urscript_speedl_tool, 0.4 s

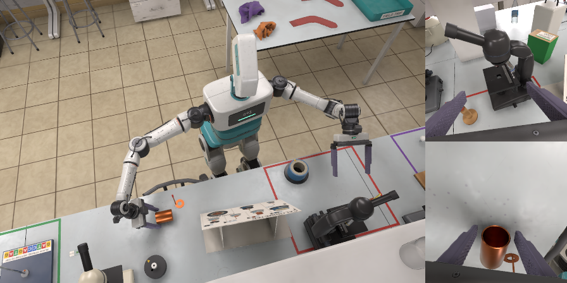R -314 1422 438, 44 89 10, -22 0 98, 78. L 560 1132 540, 6 63 -77, -100 0 -8, 128. Base. Camera 1449, -2 85 53, 100 3 0

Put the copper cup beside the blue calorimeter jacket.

speedl(in_tool([0.000, 0.000, 0.000, 0.00, 0.00, 0.00]), a=5) # right
rq_move(163) # right
speedl(in_tool([0.000, 0.000, 0.000, 0.00, 0.00, 0.00]), a=5) # left
rq_move(0) # left
set_base([0.000, 0.000, 0.000])
